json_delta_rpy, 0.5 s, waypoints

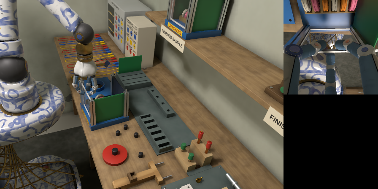R 320 -65 146, -2 -1 -100, -45 -89 2, 20, tips 0 -18 146, 15 9 146, -16 9 147. Base. Camera 168 -888 737, 36 72 -59, 91 -40 7

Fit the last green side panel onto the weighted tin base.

{"arm": {"position": {"x": 11.8, "y": 10.9, "z": 35.6}, "grip": 0.23, "thumb": {"thumb_x": 0.0, "thumb_y": -6.0, "thumb_z": 0.0}, "index": {"index_x": 5.4, "index_y": 3.2, "index_z": 0.0}, "middle": {"middle_x": -5.5, "middle_y": 3.5, "middle_z": 0.0}}, "base": {"forward": 0.1, "left": -0.1, "turn_left": 0.0}}
